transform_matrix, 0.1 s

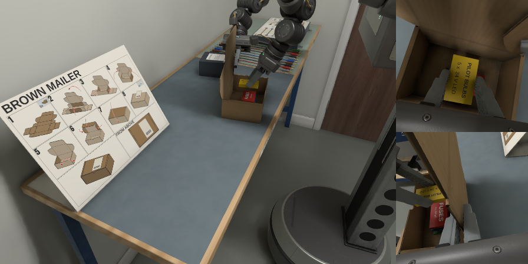R 548 -11 136, -9 82 -57, 99 11 0, 7. L 465 60 110, 50 6 -87, 10 -100 -1, 41. Base. Camera 339 984 566, 27 -75 -60, -94 -33 -1
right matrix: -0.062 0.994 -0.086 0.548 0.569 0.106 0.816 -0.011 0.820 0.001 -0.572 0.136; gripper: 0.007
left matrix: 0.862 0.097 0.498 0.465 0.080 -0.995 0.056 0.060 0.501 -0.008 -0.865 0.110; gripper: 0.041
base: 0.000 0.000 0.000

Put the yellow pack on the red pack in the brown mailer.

right matrix: -0.061 0.994 -0.087 0.548 0.570 0.106 0.815 -0.011 0.819 0.000 -0.574 0.135; gripper: 0.000
left matrix: 0.861 0.091 0.500 0.469 0.078 -0.996 0.046 0.046 0.502 0.000 -0.865 0.072; gripper: 0.039
